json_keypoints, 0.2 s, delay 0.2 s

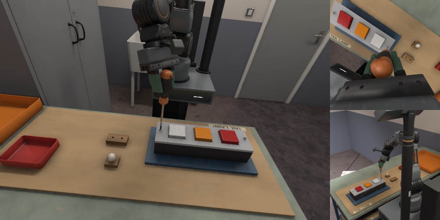R 462 -42 243, 27 25 -93, 67 -74 0, 32. Base. Camera 880 -28 461, -81 0 -58, -7 99 8
{"arm": {"points": [429.2, -72.7, 354.6, 444.7, -23.1, 243.3, 479.8, -61.9, 243.2]}, "base": [0.0, 0.0, 0.000]}

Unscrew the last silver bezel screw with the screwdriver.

{"arm": {"points": [416.1, -37.5, 354.9, 461.8, -25.9, 244.0, 462.2, -47.1, 244.0]}}
